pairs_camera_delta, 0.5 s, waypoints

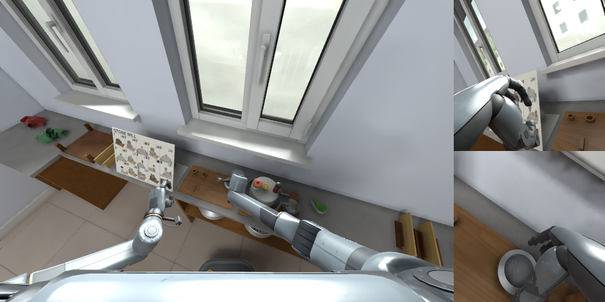R 37 180 901, -14 61 78, 26 -73 63, 71, tips 17 -13 122, 29 105 124, 6 44 75, -13 40 67. L -253 184 678, 9 8 99, 37 92 -11, 13, tips 17 -26 108, 26 -67 109, 6 -44 75, -13 -40 67. Base. Head 0 50. Camera 849, 0 -64 -77

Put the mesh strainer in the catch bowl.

R: position x=-2 y=+11 z=+15 rotation rx=+0.1 ry=+0.0 rz=+0.0 thumb thumb_x=+0 thumb_y=+0 thumb_z=+1 index index_x=+0 index_y=+0 index_z=+0 middle middle_x=+0 middle_y=-1 middle_z=+0 ring ring_x=+0 ring_y=+0 ring_z=-1 | L: position x=+0 y=+0 z=+0 grip=+1 thumb thumb_x=+0 thumb_y=+1 thumb_z=+0 index index_x=+0 index_y=+0 index_z=+0 middle middle_x=+0 middle_y=+0 middle_z=-1 ring ring_x=+0 ring_y=+0 ring_z=-1 | base forward=+0 left=+0 turn_left=+0.0 | head pan=+0.1 tilt=+0.0
